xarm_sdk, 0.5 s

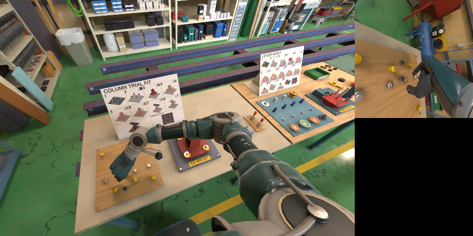R 418 131 923, 30 34 -89, -75 66 0, 20, tips 15 22 124, 15 71 125, 6 43 74, -10 40 66, -22 39 60. Base. Head -20 49. Camera 127 -28 1557, 61 -22 -76, -34 -94 0
arm.set_servo_cartesian([418.0, 131.1, 923.1, -179.9, 27.0, -131.1])
arm.set_gripper_position(176)
arm.move_thumb(15.1, 22.1, 124.0)
arm.move_index(15.4, 71.0, 125.0)
arm.move_middle(6.3, 43.1, 74.1)
arm.move_ring(-9.7, 40.4, 65.8)
arm.move_little(-21.6, 38.7, 59.7)
base.move(0.0, 0.0, 0.0)
head.move(-20.0, 49.2)

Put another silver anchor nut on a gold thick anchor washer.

arm.set_servo_cartesian([416.0, 135.8, 911.0, -180.3, 28.0, -130.2])
arm.set_gripper_position(171)
arm.move_thumb(15.3, 22.1, 124.0)
arm.move_index(15.3, 70.6, 125.0)
arm.move_middle(6.3, 43.3, 74.1)
arm.move_ring(-9.7, 40.4, 65.1)
arm.move_little(-21.5, 39.2, 59.5)
